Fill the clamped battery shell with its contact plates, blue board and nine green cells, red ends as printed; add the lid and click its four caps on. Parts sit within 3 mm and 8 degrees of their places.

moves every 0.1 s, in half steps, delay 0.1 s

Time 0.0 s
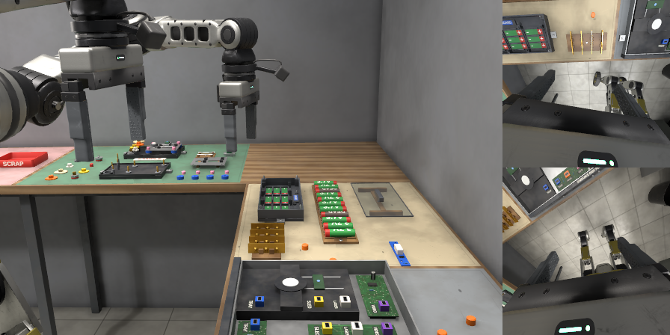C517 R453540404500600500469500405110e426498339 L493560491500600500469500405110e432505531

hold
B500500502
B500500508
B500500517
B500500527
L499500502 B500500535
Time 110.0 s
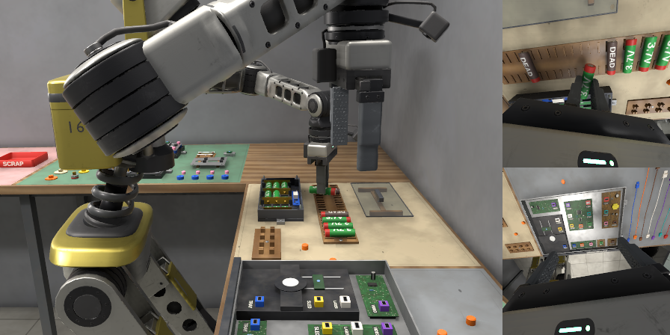C517 R528541388500600500508500400110e472517355 L539602536500600500455500411017e496536593

L453500543500578500500
L453500543500578500500
L451500544500578502500
L453500545500578502500
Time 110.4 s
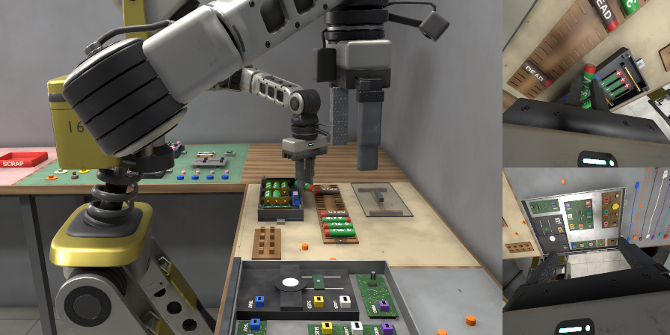C517 R528541388500600500508500400110e472517355 L528602546501600500410500456017e482534603

L457506539500572500500
L464512531500560500500
L478518520502536500500
L491522509502516500500
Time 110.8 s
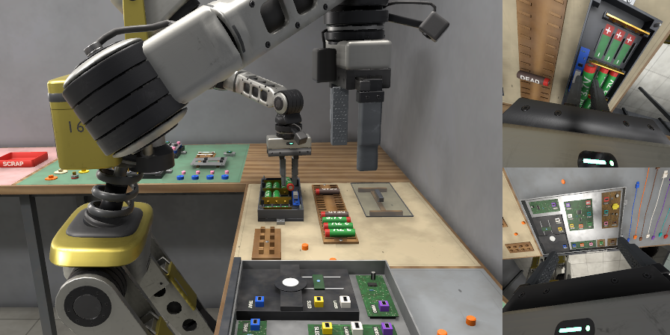C517 R528541388500600500508500400110e472517355 L519604554500600500400500502017e473534607

L498516502
hold
hold
hold
hold
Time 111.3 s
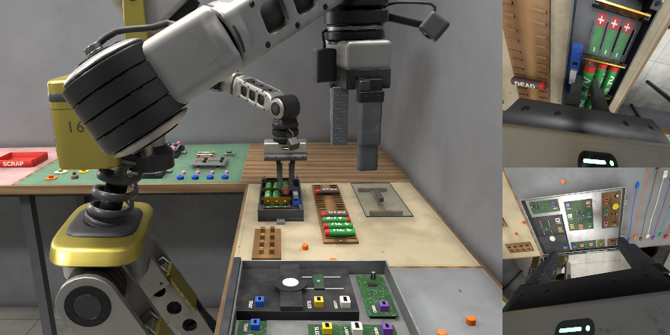C517 R528541388500600500508500400110e472517355 L519606554500600500400500506017e473535607

L500510498
L500520498
L498524500498498500500
L498520502
L500510502500500500500
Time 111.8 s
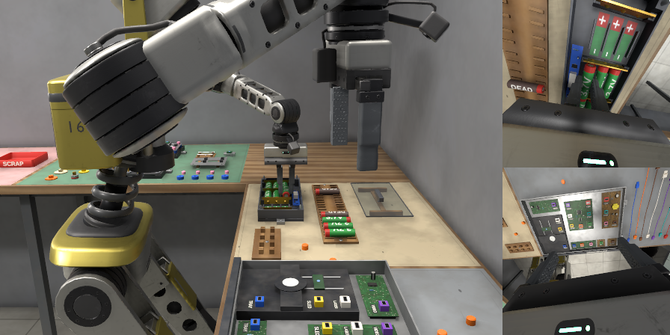C517 R528541388500600500508500400110e472517355 L519610554500600500400500505017e473536607

L500504500
L498504500
hold
L498502500500500500510
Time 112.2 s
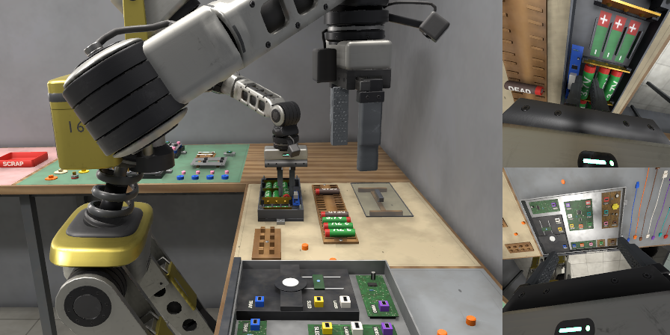C517 R528541388500600500508500400110e472517355 L519611554500600500400500505017e473536607

L498502500500500500503
L498506502
L500498502
L500484498500498500500e502488500
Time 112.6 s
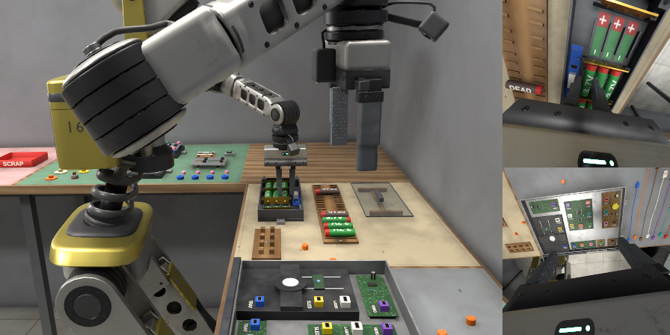C517 R528541388500600500508500400110e472518355 L519610554500600500400500505020e473536607

L509464485500484500500
L520454469500468500505
L534468448500446500500
L543488433500428500500
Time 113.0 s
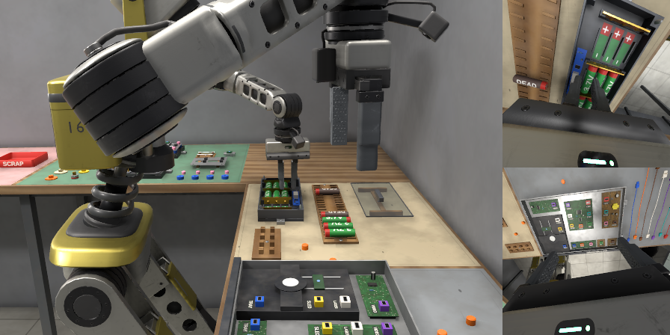C517 R528541388500600500508500400110e472517355 L522603550500600500401500489025e479534604

L548498423500422500500
L548500423500420500500
L548498423500418500500e575506439
L546498425500418500500e567504439
